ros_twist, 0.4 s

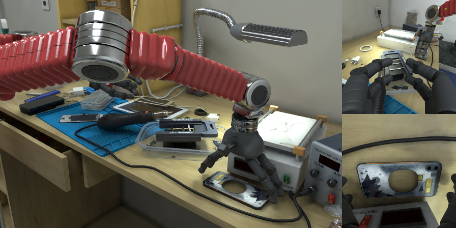R 420 -701 15, 0 0 -100, 0 100 0, 126, tips 18 -96 131, 18 97 132, -18 97 132, -18 -97 132. L 439 -323 172, 39 -86 -31, -90 -43 5, 24, tips 18 20 147, 18 -20 147, -18 -20 147, -18 20 146. Camera -221 -1031 472, 71 60 -37, 65 -76 1

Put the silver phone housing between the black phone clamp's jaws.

right_twist: {linear: {x: 0.001, y: -0.001, z: -0.023}, angular: {x: 0.00, y: 0.00, z: 0.00}}
right_gripper: {position: 0.126}
right_thumb: {thumb_x: 0.000, thumb_y: 0.000, thumb_z: 0.000}
right_index: {index_x: 0.000, index_y: 0.000, index_z: 0.000}
right_middle: {middle_x: 0.000, middle_y: 0.000, middle_z: 0.000}
right_ring: {ring_x: 0.000, ring_y: 0.000, ring_z: 0.000}
left_twist: {linear: {x: 0.000, y: 0.000, z: 0.000}, angular: {x: 0.00, y: 0.00, z: 0.00}}
left_gripper: {position: 0.024}
left_thumb: {thumb_x: 0.000, thumb_y: 0.000, thumb_z: 0.000}
left_index: {index_x: 0.000, index_y: 0.000, index_z: 0.000}
left_middle: {middle_x: 0.000, middle_y: 0.000, middle_z: 0.000}
left_ring: {ring_x: 0.000, ring_y: 0.000, ring_z: 0.000}
